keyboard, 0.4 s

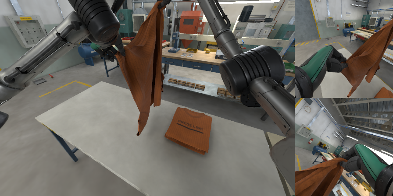R 61 -40 707, -33 61 72, -24 -79 57, 0, tips 16 39 124, 22 52 126, 3 48 125, -13 47 121, -27 49 109. L -90 106 419, 30 73 61, 73 23 -64, 0, tips 14 -42 124, 22 -51 126, 3 -48 126, -12 -47 121, -28 -49 110. Base. Head -11 36. Camera 713, 0 59 81, 100 0 0

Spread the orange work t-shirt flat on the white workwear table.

R> d11 f11 w8 L> a2 r44 s10 k3 e1 j4
